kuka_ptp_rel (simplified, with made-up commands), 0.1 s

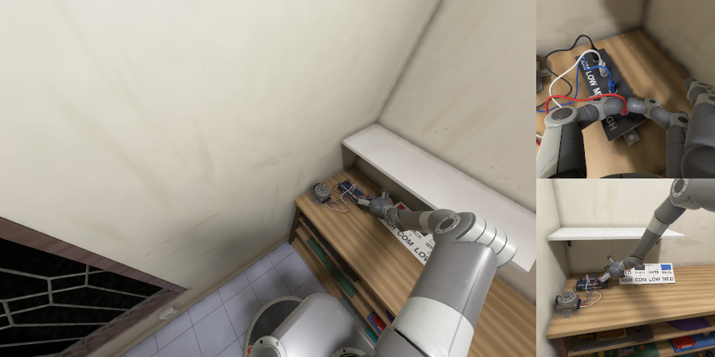R joints -6 74 8 76 -66 -37 133, 790 305 65, 46 67 -59, 83 -56 0, 3, tips 0 -15 158, 30 97 175, 0 11 160, -30 98 175. Torso joints 891. Base. Camera -15 216 954, 38 49 -78, 79 -61 0

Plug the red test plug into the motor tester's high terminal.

PTP_REL {A1 -0.07, A2 0.60, A3 -0.01, A4 -0.65, A5 -0.19, A6 0.05, A7 0.17}
GRIP(0.0)
